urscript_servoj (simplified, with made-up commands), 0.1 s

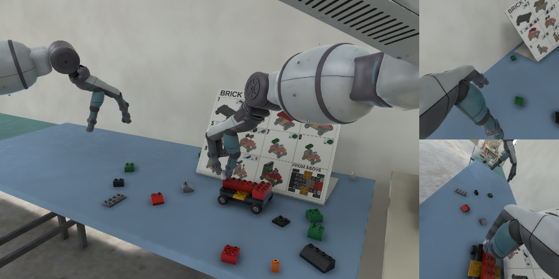R joints 73 47 -87 107 79 -43 -25, 560 -51 97, 0 0 -100, 17 98 0, 2, tips 21 41 153, 24 71 155, 9 56 78. L joints 9 58 -4 120 42 -64 24, 558 403 164, -1 1 -100, -99 10 1, 119, tips 21 14 152, 30 -130 154, 6 -130 154. Torso joints 535. Base. Camera -119 -468 447, 79 53 -31, 56 -83 -1
right: servoj([1.2798, 0.8148, -1.5147, 1.8710, 1.3756, -0.7536, -0.4381])
right: rq_move(250)
right: set_thumb([0.021, 0.041, 0.153])
right: set_index([0.024, 0.071, 0.155])
right: set_middle([0.009, 0.056, 0.078])
left: servoj([0.1608, 1.0042, -0.0780, 2.1029, 0.7366, -1.1204, 0.4236])
left: rq_move(0)
left: set_thumb([0.021, 0.014, 0.152])
left: set_index([0.030, -0.130, 0.154])
left: set_middle([0.006, -0.130, 0.154])
set_torso([0.535])
set_base([0.000, 0.000, 0.0000])

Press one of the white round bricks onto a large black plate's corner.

right: servoj([1.2647, 0.8057, -1.5192, 1.8508, 1.3825, -0.7435, -0.4731])
right: rq_move(255)
right: set_thumb([0.023, 0.056, 0.149])
right: set_index([0.026, 0.057, 0.150])
left: set_thumb([0.021, 0.013, 0.152])
set_base([0.000, 0.000, 0.0001])
